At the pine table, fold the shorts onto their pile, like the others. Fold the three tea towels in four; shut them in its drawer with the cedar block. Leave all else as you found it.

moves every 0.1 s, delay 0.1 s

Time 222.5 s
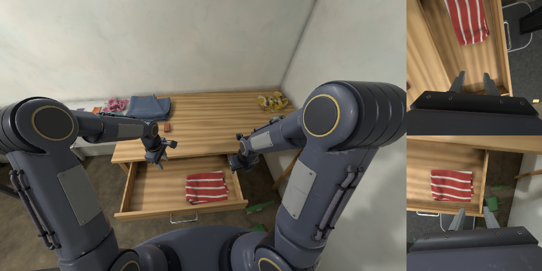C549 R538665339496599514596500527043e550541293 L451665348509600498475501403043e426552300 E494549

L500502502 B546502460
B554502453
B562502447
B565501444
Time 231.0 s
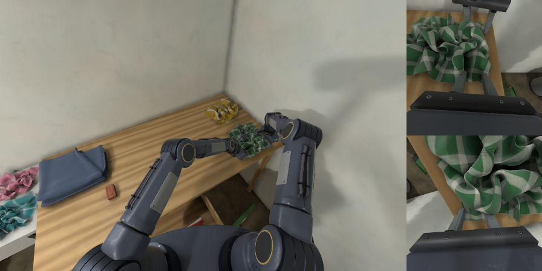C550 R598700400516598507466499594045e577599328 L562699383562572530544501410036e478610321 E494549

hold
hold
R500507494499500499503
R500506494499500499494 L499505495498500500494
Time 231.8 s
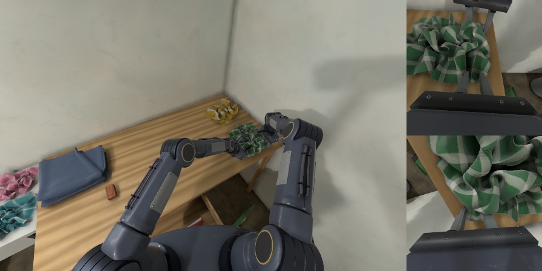C550 R598699400516598507466498594030e577598328 L562698383562573531544500410023e478610320 E494549

hold
R500506494498500500490 L500505495499501501493
R500506494498500500490
hold
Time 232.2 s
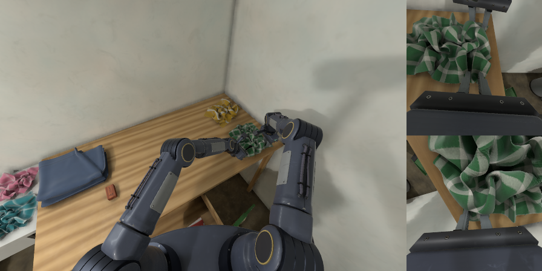C550 R598699400516599507466499594020e578599328 L562698383562573530544501410017e478610320 E494549

hold
R500506494498500499494 L500505495499500500494
hold
hold
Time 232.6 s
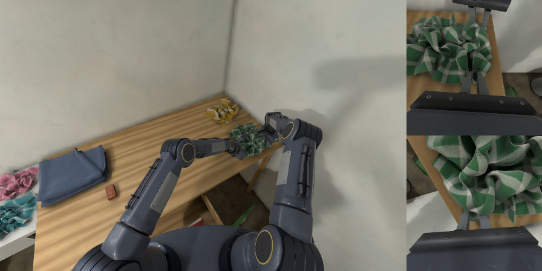C550 R598699400516598507466499594020e577599328 L562698383562573531544501410011e478610320 E494549

R500506494499500500500
hold
hold
R499506495499500500492 L500505495498500501496
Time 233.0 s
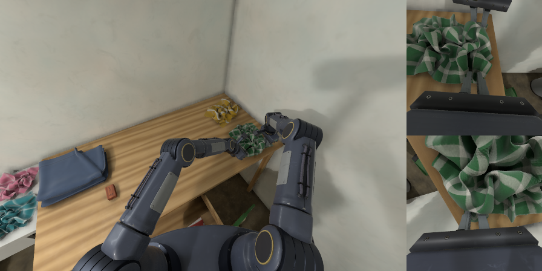C550 R598699400516599507466499594015e577599328 L562698383562572531544501410011e478610320 E494549

R499506495499500500492
hold
R500506495498500499503 L499505495499501500500
R500506495498500499495
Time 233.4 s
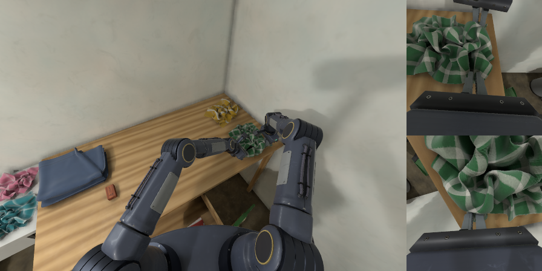C550 R598699400516599507466499594006e577599328 L562698383561573531544500410006e478610320 E494549

hold
hold
hold
hold
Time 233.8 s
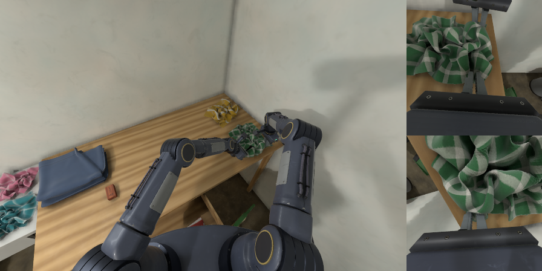C550 R598699400516598506466500594004e577599328 L562698383562573530544500410006e478610320 E494549

hold
hold
hold
R499506496500500500500
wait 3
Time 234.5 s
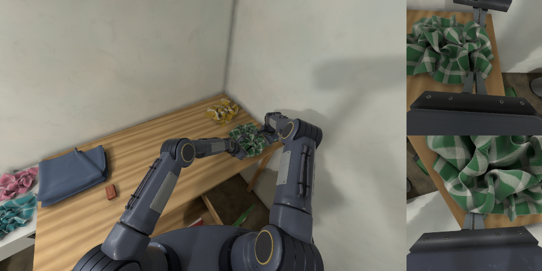C550 R598699400516598506466499594002e577599328 L562698383562573530544500410006e478610320 E494549

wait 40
R499503496 L499502495
R498498496 L498498495
R498488497499499500500 L496489495499500501495
R497477498500498500500 L494478496
R496468498500498500500 L492469496e497480498
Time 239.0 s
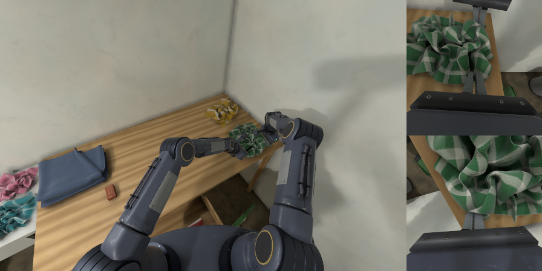C550 R597698399516599505466500594002e577597327 L561697382561573530544500410005e477607320 E494549

R495465497500498500500 L490466496500500501500e495478498
R494465497500498500500 L489466496e493479498
R494463497500498500500 L487465496
R492462495501499500500 L484464494500502502500
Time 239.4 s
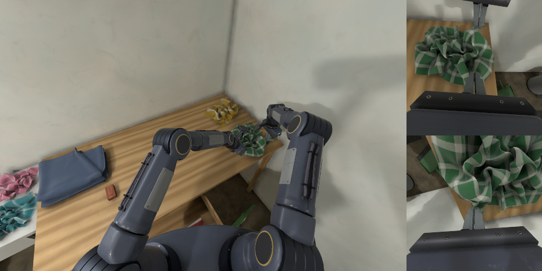C550 R596683399516599506463500593002e576585323 L557682381560574530544500410002e473591317 E494549

R490459493502501501500 L482461493501503504500
R486458491503502502500 L480459493502503505500
R483458490503502502500 L477458492502503505500
R480460487503502502500 L475460492502503505500
